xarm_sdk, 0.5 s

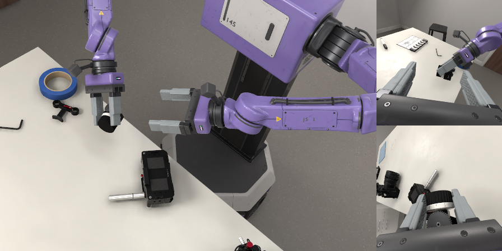R 570 -103 893, 47 60 -65, 25 -79 -55, 49. L 527 31 1026, 44 -83 -34, -88 -47 0, 86. Camera 1055 417 1840, -53 -30 -79, -65 75 14
right.set_servo_cartesian([570.4, -103.1, 892.5, -139.4, -31.5, -6.9])
right.set_gripper_position(439)
left.set_servo_cartesian([526.7, 30.6, 1026.4, -179.3, -70.2, -62.7])
left.set_gripper_position(778)

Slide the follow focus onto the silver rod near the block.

right.set_servo_cartesian([586.5, -71.1, 955.1, -116.8, -20.8, -10.5])
right.set_gripper_position(350)
left.set_servo_cartesian([543.0, 0.2, 999.6, -180.6, -70.2, -61.4])
